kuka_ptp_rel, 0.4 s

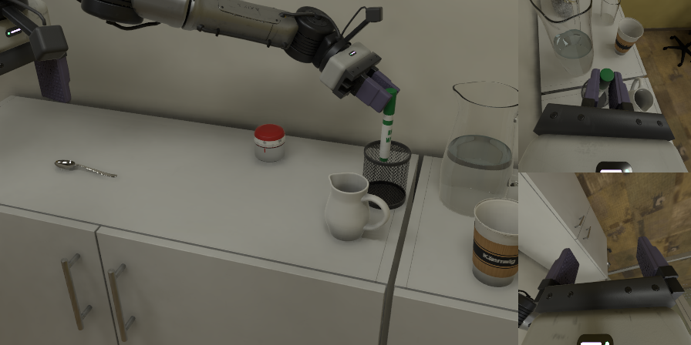R joints 108 20 -103 77 -72 88 -126, 601 -88 369, 0 0 -100, 0 -100 0, 94. L joints 82 1 109 45 153 47 -92, 800 459 199, 89 -8 -45, -9 -100 0, 18. Torso joints 380. Camera 1129 -443 652, -46 71 -54, 85 53 -2

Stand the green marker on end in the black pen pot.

R: PTP_REL {A1 0.02, A2 -0.04, A3 0.01, A4 -0.11, A5 0.01, A6 0.03, A7 -0.06}
L: PTP_REL {A1 -4.92, A2 5.60, A3 7.30, A4 -12.27, A5 -0.80, A6 -7.37, A7 -4.43}
L: GRIP(0.4)
